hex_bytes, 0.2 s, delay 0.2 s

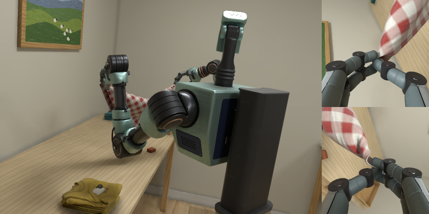R 114 184 1669, -74 50 45, -38 -86 33, 0, tips 0 2 140, 12 2 145, -12 2 144. L -236 184 1366, -33 43 84, 20 90 -38, 0, tips 0 4 142, 12 -4 145, -12 -3 145. Base. Camera 646, 2 19 98, 99 -12 0

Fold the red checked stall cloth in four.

7FC7FF7FF800800800FFF8008008008008008008008008008057FF800800800800FFF800800800800800800800800800A297A5801
